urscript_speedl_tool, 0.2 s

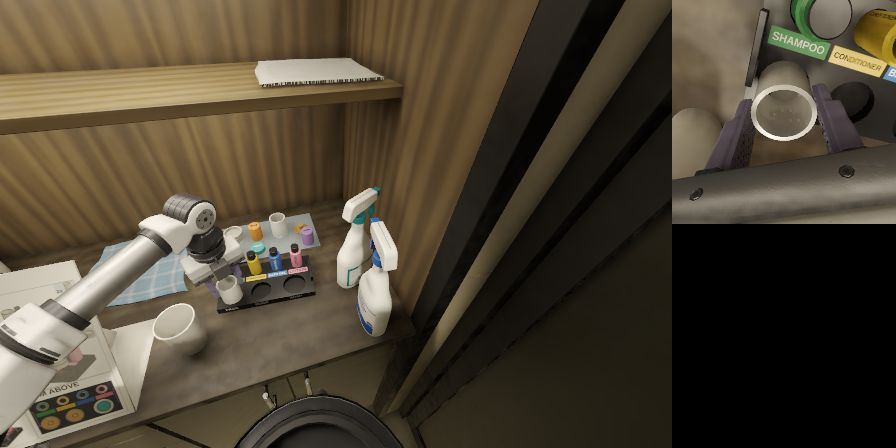R -260 505 344, 0 100 1, 74 -1 67, 48. Base. Camera 648, 0 67 74, 100 0 0

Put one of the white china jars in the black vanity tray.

speedl(in_tool([0.000, 0.000, 0.000, 0.00, 0.00, 0.00]), a=5)
rq_move(110)
set_base([0.000, 0.000, 0.00])
